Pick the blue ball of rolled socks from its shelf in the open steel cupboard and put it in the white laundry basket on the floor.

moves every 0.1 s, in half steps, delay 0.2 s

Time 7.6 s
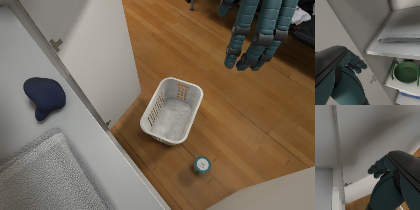C560 R414538380477592469481527594096t515488623i521606624m504606625r487607622e447468456 L523545306484599496505504600096t515512623i521394624m504394625r487393622e623517331

hold
L500502500500500502500
L498506500500502504500
L494516500500506510500
L490524498499508516500
L480536497499512522500
L468542493499516528500
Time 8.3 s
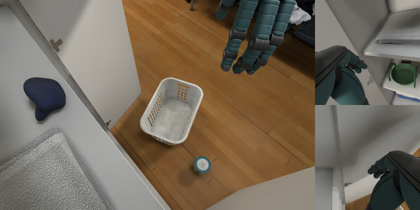C560 R414538380477592469481527594096t515488623i521606624m504606625r487607622e447468456 L522547306479598497508505600096t515512623i521394624m504394625r487393622e623525331

L452542488499518532500
L434538486499520534500
L417530483499522532500
L401524483499524532500
L391516480499524528500e445528478
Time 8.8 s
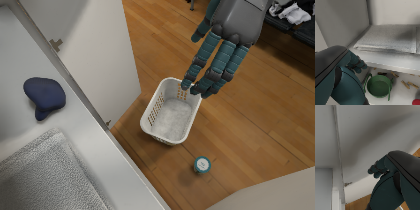C560 R414538380477592469481527594096t515488623i521606624m504606625r487607622e447468456 L509557303454589502521509597096t515512623i521394624m504394625r487393622e622550338

L385512480499522524500e423542475
L381506482499522520500
L380504484499522518500
L382504488499522516500
L388508490499520516500
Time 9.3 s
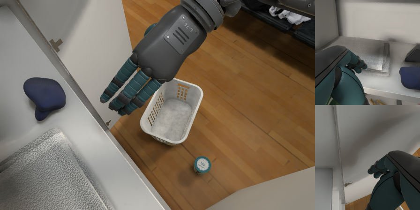C560 R414538380477592469481527595096t515488623i521606624m504606625r487607622e447468456 L480560298438577513538516591096t515512623i521394624m504394625r487393622e607559333

L402512495499518516500
L420518499499516516500
L444518502502512512500
L466516503502506508500
L484508501500502506500
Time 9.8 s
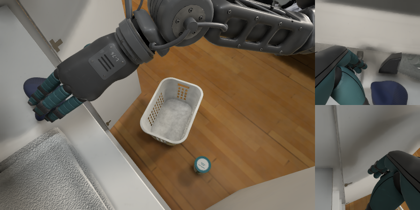C560 R414538380477592469481527594096t515488623i521606624m504606625r487607622e447468456 L455563297431568524550522584096t515512623i521394624m504394625r487393622e584567332

hold
L500502500
hold
hold
L498504500
L492508500
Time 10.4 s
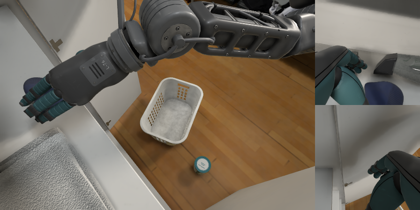C560 R414538380477592469481527594096t515488623i521606624m504606625r487607622e447468456 L452564297429566525551523583096t515512623i521394624m504394625r487393622e580569333

L480518503500502500500
L468526507
L460534509
L460536511t500499500i500501500m500501500r500501500
L468530511t500489501i500512501m500512500r500512500
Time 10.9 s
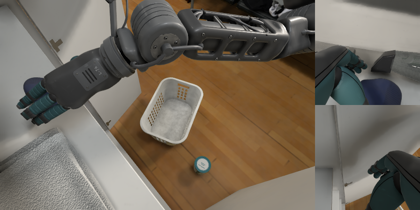C560 R414538380477592469481527594096t515488623i521606624m504606625r487607622e447468456 L447569298429566526552523582096t515512623i521394624m504394625r487393622e577571334

L478520507i500513501
L488512504t500485501i500513501m500512500r500512500
Lt500487500i500512500m500512500r500512500
Lt500487500i500511500m500512500r500512500
Lt500488500i500510500m500512500r500512500
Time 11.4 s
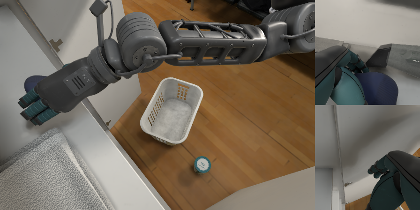C560 R414538380477592469481527594096t515488623i521606624m504606625r487607622e447468456 L441575300429566526552523582075t515498624i521409626m504407625r488406622e571573336

Lt499488500i500511500m500512500r500512500
Lt499489500i500512500m500512500r500512500
Lt499502500i500512500m500512500r500512500
Lt500493499i500505499m500502499
Lt501474496i500512497m500506498r501508499
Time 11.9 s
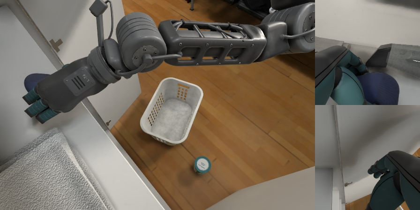C560 R414538380477592469481527594096t515488623i521606624m504606625r487607622e447468456 L441575300429566526552523582048t516488625i521425626m504425626r487422622e571573336

Lt503457489i499519494m500508496
Lt503456486i499522493m500512496r501506499
Lt502462485i499521493m500513496r500509500
Lt501469487i500520494m500512498r500510500
Lm501511498r500510500
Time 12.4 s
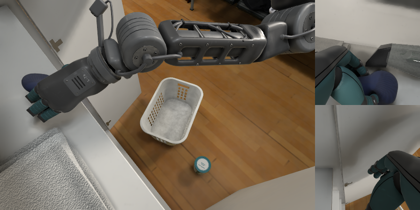C560 R414538380477592469481527594096t515488623i521606624m504606625r487607622e447468457 L441575300429566526552523582020t519469622i520436624m504433623r488428622e571573336

Lt500474490r500509499
Lt499478492i500516495m501509498r501507497
Lt498484495i500512497m500506499r501507498
Lt497489497i500509498r501505498
Lt497491498i499507499m500504500r500502499
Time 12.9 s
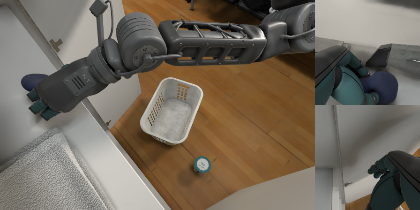C560 R414538380477592469481527594096t515488623i521606624m504606625r487607622e447468457 L441575300429566526552523582016t520470623i521439624m504438624r487436622e571573336

Lt497491498i499506499
Lt497491498i500505499m500503499
Lt497491498i500505499m500503499r500501500
Lt497491498i500505499
Li500504499
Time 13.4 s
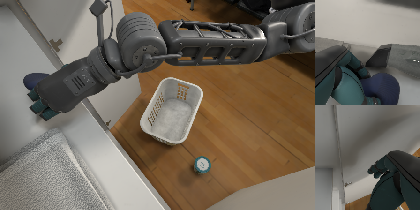C560 R414538380477592469481527594096t515488623i521606624m504606625r487607622e447468457 L441575300429566526552523582025t518478625i521438626m504438626r487436622e571573336

Li500505499m500503499
L500498502t498484497i500508498m500504499r501503499
L502492502t498480496i499510497m500505498
L506482506
L514472512t499480496
L527466527
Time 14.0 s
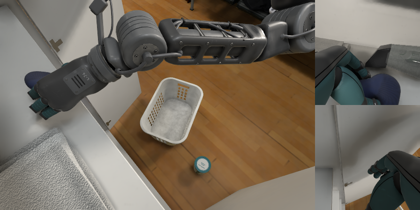C560 R414538380477592469481527594096t515488623i521606624m504606625r487607622e447468457 L441574300429566526552523582026t517479625i521439626m504438626r487435622e571573336

L543464544
L558470564e560502504
L569480580500500498500
L573498587
L573512591500500498500
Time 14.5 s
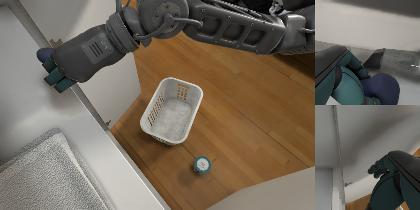C560 R414537380477592469481527594096t515488623i521606624m504606625r487607622e447468457 L451566311429566525551523582024t518478625i520439626m504438626r488435622e579574336

L569528590500500496500
L563540588
L557554584
L551566584500502498500e564516552
L541576577498502496500e556518558
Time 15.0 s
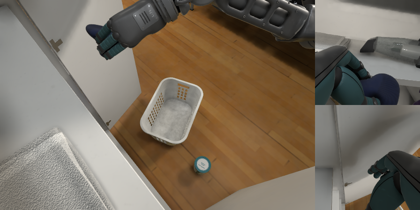C560 R414538380477592469481527594096t515488623i521606624m504606625r487607622e447468457 L469572334431568525552523582024t518478625i520439626m504438626r488435622e599577344

L534584571e548522566
L526592567500500498500e537526573
L520600561500500496500
L510604552
L504604546498500498500
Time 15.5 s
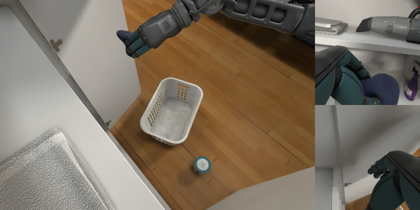C560 R414538380477592469481527594096t515488623i521606624m504606625r487607622e447468456 L478594353433570524553522582024t518478625i520439626m504438626r488435622e613583361

L501600540498500498500
L497588532
L495564520500500498500e493514530
L496540512500500498500
L498518504
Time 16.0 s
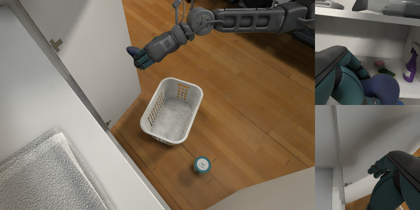C560 R414538380477592469481527594096t515488623i521606624m504606625r487607622e447468456 L479619364434571524553522582024t518478625i520439626m504438626r488435622e615590380

hold
L500502500
hold
hold
hold
R500502500
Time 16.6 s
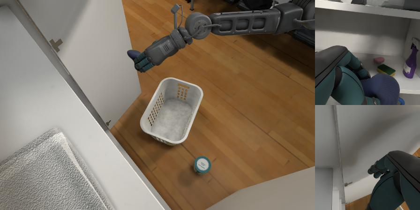C560 R414538380477592469481527594096t515488623i521606624m504606625r487607622e447468456 L479623365435572523553522582024t518478625i520439626m504438626r488435622e614591382

R500506500 L500504498
R500512500e500512500 L500512500e500510498
R500518500e500520500 L500520500e500520498
R500526500e502528500 L500526500e500530498
R500530500e500532500 L500530500e500534500
R500538500e500540500 L500538500e500540500
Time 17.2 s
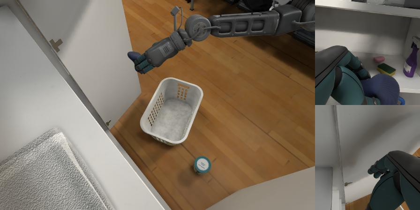C560 R414540380477592469481527594096t515488623i521606624m504606625r487607622e447470456 L478625364435572523553522582024t518478625i520439626m504438626r488435622e614593381

R500544500e500544500 L500544500e500542500
R500550500e498546500 L500550500e500544502
R500554500e498546500 L500552500e500544504
R500550500e498544500 L500550500e500544504
R500544500e500542500 L500544500e500542502
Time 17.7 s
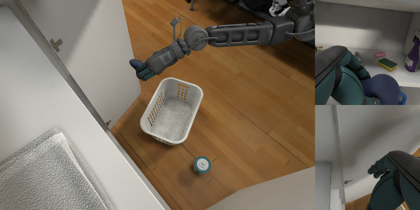C560 R414551380477592469481527594096t515488623i521606624m504606625r487607622e447480456 L478635364435572523553522582024t518478625i520439626m504438626r488435622e614603382

R500540500e500540500 L500540500e500542500
R500542500e500542500 L500540500e500542500
R500542500e500542500 L500542500e500542500
R500540500e500542500 L500540500e500542500
R500542500e500542500 L500542500e500542500
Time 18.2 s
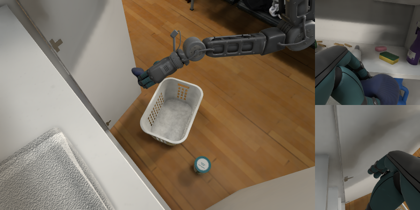C560 R414563380477592469481527594096t515488623i521606624m504606625r487607622e447491456 L478647364435572523553522582024t518478625i520439626m504438626r488435622e614614382

R500542500e500542500 L500542500e500542498
R500544500e500542500 L500544500e500542500
R500542500e500542500 L500542500e500542500
R500542500e500542500 L500542500e500542500
R500540500e500542500 L500540500e500542500
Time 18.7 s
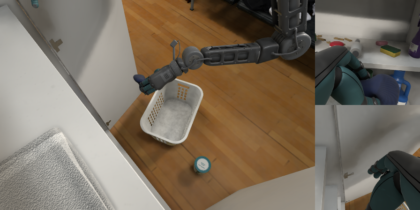C560 R414574380477592469481527594096t515488623i521606624m504606625r487607622e447502456 L479659364435572523553522582024t518478625i520439626m504438626r488435622e614625382

R500540500e500542500 L500540500e500542500
R500540500e500542500 L500540500e500542500
R500540500e500542500 L500542500e500542498
R500544500e500542500 L500544500e500542500
R500544500e500542500 L500544500e500542500
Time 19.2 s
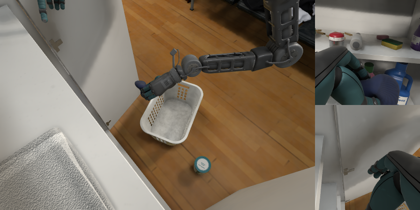C560 R414584380477592469481527594096t515488623i521606624m504606625r487607622e447513456 L478669364435572523553522582024t518478625i520439626m504438626r488435622e614636382

R500544500e500542500 L500542500e500542502
R502542500e500542500 L500542500e500542500
R500540500e500542500 L500540500e500542500
R500540500e500542500 L500540500e500542498
R500540500e500542500 L500540500e500542498
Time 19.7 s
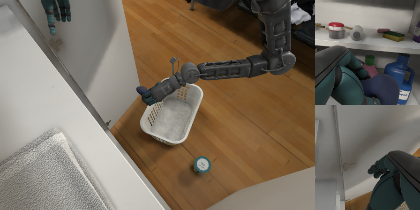C560 R414596380477592469481527594096t515488623i521606624m504606625r487607622e447524456 L478680364435572523553522582024t518478625i520439626m504438626r488435622e614647382

R500542500e500542500 L500544500e500542500
R500542500e500542500 L500542500e500542500
R500542500e500542500 L500542500e500542502
R500540500e500542500 L500540500e500542500
R500542500e500542500 L500542500e500542500
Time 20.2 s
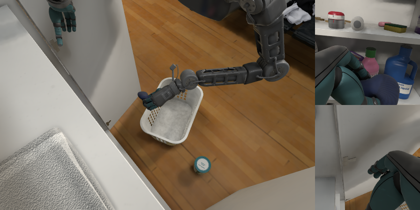C560 R414606380477592469481527594096t515488623i521606624m504606625r487607622e447535456 L479691364435572523553522582024t518478625i520439626m504438626r488435622e614658382

R500542500e500542500 L500540500e500542498
R500544500e500542500 L500544500e500542500
R500542500e500542500 L500542500e500542500
R500542500e500542500 L500542500e500542500
R500540500e500542500 L500540500e500542500
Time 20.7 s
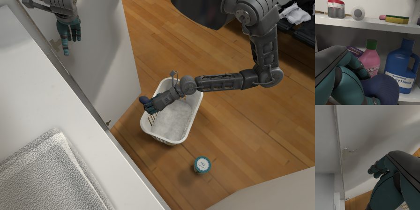C560 R414617380477592469481527594096t515488623i521606624m504606625r487607622e447546456 L478702364435572523553522582024t518478625i520439626m504438626r488435622e614669382

R500542500e500542500 L500542500e500542500
R500542500e500542500 L500542500e500542500
R500542500e500542500 L500542500e500542500
R500538500e500542500 L500540500e500542500
R500534500e502540502 L500534500e500542498
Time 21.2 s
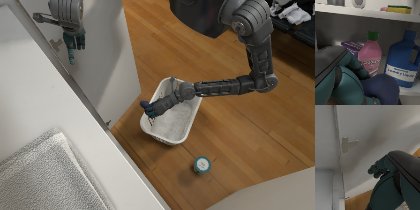C560 R414628380477592469481527594096t515488623i521606624m504606625r487607622e447557456 L478713364435572523553522582024t518478625i520439626m504438626r488435622e614680382

R500528500e504536502 L500528500e502538494
R500522500e502526500 L500522500e500528496
R500514500e500516500 L500514500e500516498
R500508500e500508500 L500508500e500508500
Le500502500
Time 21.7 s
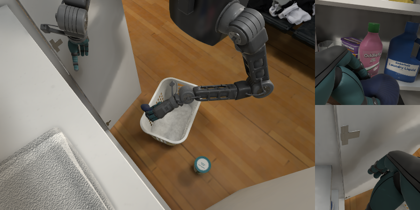C560 R414637380477592469481527594096t515488623i521606624m504606625r487607622e447567456 L479722364435572523553522582024t518478625i520439626m504438626r488435622e614690381

hold
hold
hold
hold
R500504500 L500504500
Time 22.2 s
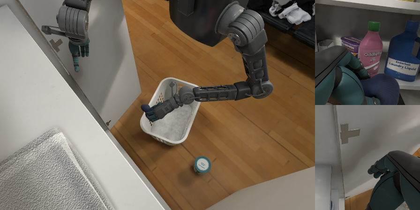C560 R414637380477592469481527594096t515488623i521606624m504606625r487607622e447567457 L478722364435572523553522582024t518478625i520439626m504438626r488435622e614691381

R500514500e500514500 L500514500e500514502
R500528500e500530500 L500528500e500530500
R500542500e500542500 L500540500e500542500
R500550500e498546500 L500550500e500544502
R500554500e498546500 L500554500e500544504
R500548500e498544500 L500548500e500544502
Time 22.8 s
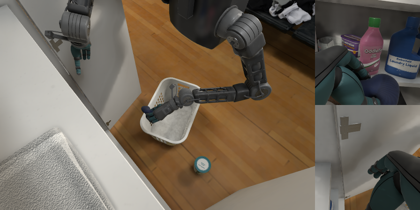C560 R414643380477592469481527594096t515488623i521606624m504606625r487607622e447573456 L478728365435572523553522582024t518478625i520439626m504438626r488435622e614696381

R500542500e500542500 L500542500e500542502
R500542500e500542500 L500542500e500542500
R500544500e500542500 L500544500e500542500
R500544500e500542500 L500542500e500542500
R500542500e500542500 L500542500e500542500
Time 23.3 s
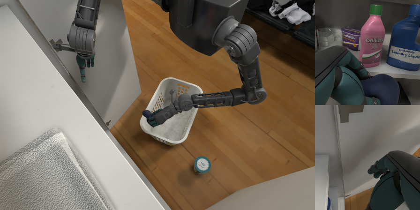C560 R414655380477592469481527594096t515488623i521606624m504606625r487607622e447584456 L479740364435572523553522582024t518478625i520439626m504438626r488435622e614707382

R500540500e500542500 L500540500e500542500
R500540500e500542500 L500542500e500542500
R500540500e500542500 L500540500e500542500
R500542500e500542500 L500542500e500542500
R500540500e500542500 L500538500e500542498
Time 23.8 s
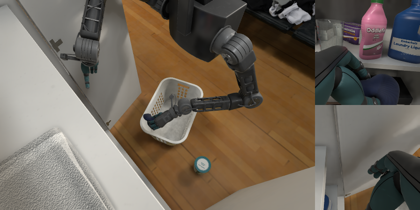C560 R414666380477592469481527594096t515488623i521606624m504606625r487607622e447595456 L479751364435572523553522582024t518478625i520439626m504438626r488435622e614718382

R500530500e504538502 L500530500e500542494
R500516500e504524502 L500516500e500528496
hold
hold
hold
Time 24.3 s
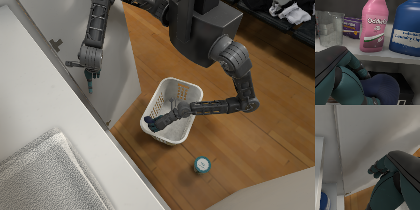C560 R414675380477592469481527594096t515488623i521606624m504606625r487607622e447605456 L479760365435572523553522582024t518478625i520439626m504438626r488435622e614728381

hold
hold
L504506506
L510512512
L519524527
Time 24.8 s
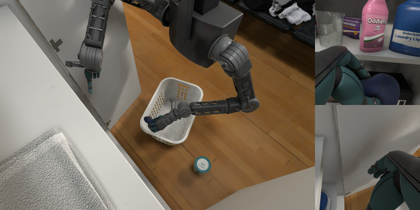C560 R414675380477592469481527594096t515488623i521606624m504606625r487607622e447605456 L479760365435572523553522582024t518478625i520439626m504438626r488435622e614728381

L527534541
L536548557498504496500
L544558566496508492500
L546566568491514482500
L544568568487520474500
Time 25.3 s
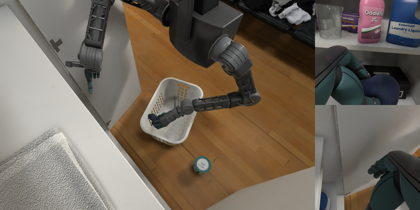C560 R414675381477592469481527594096t515488623i521606624m504606625r487607622e447605456 L485768374436573524555521581024t518478625i520439626m504438626r488435622e618727391

L542570565485522471500e511492482
L540572563487522470500e505496480
L540576561487524470500e497500484
L538580561485524469500e488506490
L536584557485524469500
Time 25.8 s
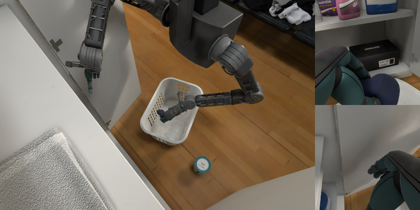C560 R414675380477592469481527594096t515488623i521606624m504606625r487607622e447605456 L497787392460588524572515568024t518478625i520439626m504438626r488435622e623725393

L532586553487524470500
L530590549487524470500
L526594547485524469500
L523596543485522469500
L519600539487522470500
